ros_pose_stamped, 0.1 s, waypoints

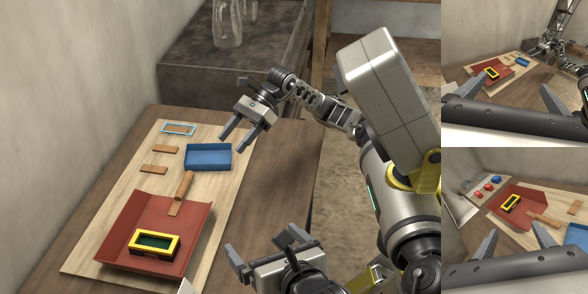R 411 -241 200, 64 54 -54, 58 -81 -13, 70. L 348 187 316, 38 -87 -31, -92 -39 -3, 110. Base. Camera 367 736 960, 6 -78 -62, -100 -3 -6
right_pose: {position: {x: 0.4111, y: -0.2409, z: 0.1997}, orientation: {x: -0.844, y: -0.238, z: -0.437, w: 0.199}}
right_gripper: {position: 0.0700}
left_pose: {position: {x: 0.3484, y: 0.1870, z: 0.3155}, orientation: {x: 0.670, y: -0.452, z: 0.498, w: 0.314}}
left_gripper: {position: 0.1100}
base: {forward: 0.0000, left: 0.0000, turn_left: 0.000}

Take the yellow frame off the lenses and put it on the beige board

right_pose: {position: {x: 0.4694, y: -0.1976, z: 0.1864}, orientation: {x: -0.855, y: -0.222, z: -0.430, w: 0.188}}
left_pose: {position: {x: 0.3487, y: 0.1871, z: 0.3155}, orientation: {x: 0.670, y: -0.452, z: 0.497, w: 0.315}}
base: {forward: 0.0001, left: 0.0000, turn_left: 0.000}
